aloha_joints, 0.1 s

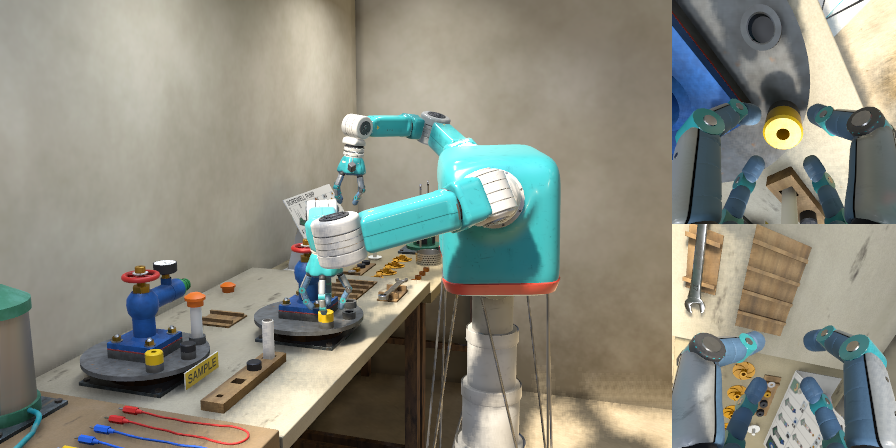R joints 78 96 -61 122 -77 87 -93, 385 -377 274, 14 0 -99, 75 -66 10, 46, tips 0 -30 123, 30 0 123, 0 30 123, -30 0 123. L joints 71 41 -69 111 -100 89 -99, 392 115 104, -1 -3 -100, -100 2 1, 54, tips 0 34 123, 33 0 123, 0 -33 123, -33 0 123. Torso joints 450. Base. Camera 177 1732 605, 11 -98 -19, -99 -11 -2
[1.235, 0.723, -1.205, 1.937, -1.751, 1.550, -1.727, 0.43, 0.000, 0.034, 0.123, 0.033, 0.000, 0.123, 0.000, -0.033, 0.123, -0.033, 0.000, 0.123, 1.358, 1.668, -1.066, 2.133, -1.349, 1.512, -1.620, 0.36, 0.000, -0.030, 0.123, 0.030, 0.000, 0.123, 0.000, 0.030, 0.123, -0.030, 0.000, 0.123, 0.450, 0.000, 0.000, 0.000]

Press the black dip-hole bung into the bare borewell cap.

[1.236, 0.722, -1.205, 1.934, -1.749, 1.550, -1.729, 0.42, 0.000, 0.034, 0.123, 0.033, 0.000, 0.123, 0.000, -0.033, 0.123, -0.034, 0.000, 0.123, 1.357, 1.668, -1.066, 2.133, -1.349, 1.512, -1.621, 0.36, 0.000, -0.030, 0.123, 0.030, 0.000, 0.123, 0.000, 0.030, 0.123, -0.030, 0.000, 0.123, 0.450, 0.000, 0.000, 0.001]
